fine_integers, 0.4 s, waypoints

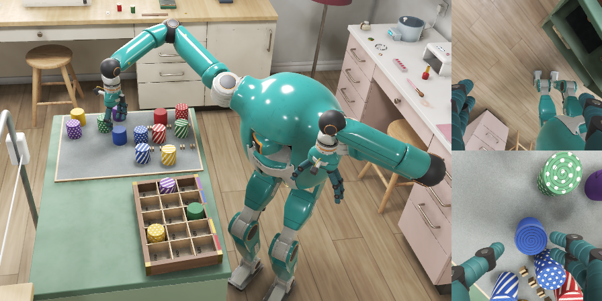R 321 -579 111, -1 -2 -100, -97 -23 1, 56, tips 0 -37 145, 12 36 146, -12 37 147. L 330 251 248, -1 -1 -100, 0 -100 1, 126, tips 0 75 145, 12 -74 147, -12 -74 147. Base. Camera 1407 573 1242, -67 -40 -63, -55 83 6
32051,-57893,11103,24492,-19341,57,5637,0,-3701,14543,1151,3616,14646,-1152,3677,14664,32973,25094,24802,31350,0,-92,12610,0,7513,14545,1152,-7403,14656,-1151,-7403,14656,0,0,0

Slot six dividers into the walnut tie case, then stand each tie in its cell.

28880,-67977,10909,23379,-20826,-134,5701,0,-3721,14544,1152,3602,14649,-1151,3696,14666,32988,25103,24746,31359,-3,-103,12610,0,7513,14545,1152,-7403,14656,-1151,-7403,14656,-2,-4,0
